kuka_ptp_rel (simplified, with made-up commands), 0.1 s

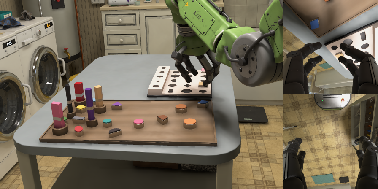R joints -29 -37 89 60 122 145 61, 388 -28 127, 0 0 -100, 0 100 0, 126, tips 18 -74 147, 18 74 147, -18 74 147, -18 -74 147. L joints 44 -19 47 86 66 -131 -102, 413 411 75, 32 -12 -94, 37 93 1, 40, tips 18 28 147, 18 -29 146, -18 -28 146, -18 27 146. Torso joints 786. Base. Camera -523 235 401, 87 33 -37, 34 -94 -5

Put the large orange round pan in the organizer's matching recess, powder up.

R: PTP_REL {A1 0.01, A2 0.08, A3 -0.02, A4 -0.07, A5 0.01, A6 -0.01, A7 -0.01}
L: PTP_REL {A1 3.45, A2 -3.48, A3 1.62, A4 1.36, A5 3.76, A6 -4.05, A7 -3.23}
L: GRIP(39.9)
